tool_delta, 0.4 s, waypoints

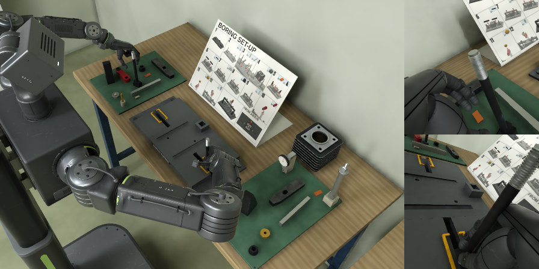R 21 1118 828, -27 95 14, 14 -10 98, 3, tips 12 31 104, 20 45 105, 5 47 105, -9 36 47, -18 35 43. L -283 1068 1290, 25 93 -26, -87 10 -48, 32, tips 13 -17 105, 20 -61 106, 5 -62 105, -8 -34 56, -18 -33 50. Base. Camera 1162, 0 76 65, 100 0 0

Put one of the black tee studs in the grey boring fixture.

R509509503500500500497t500512495i498495497m500494498r500500500l501500500 L500500500500500500499t500500500i500500500m500500500r500500500l500500500 B500500500
